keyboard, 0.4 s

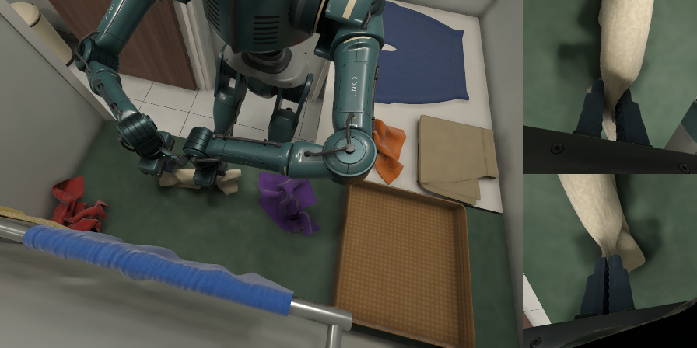R -243 665 268, 0 100 -1, -21 -1 -98, 2. L -109 675 242, 0 100 0, 21 0 98, 13. Base. Camera 1530, 4 93 36, 100 -5 0

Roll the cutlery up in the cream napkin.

R> f2 w2 z2 L> f1 w2 x2
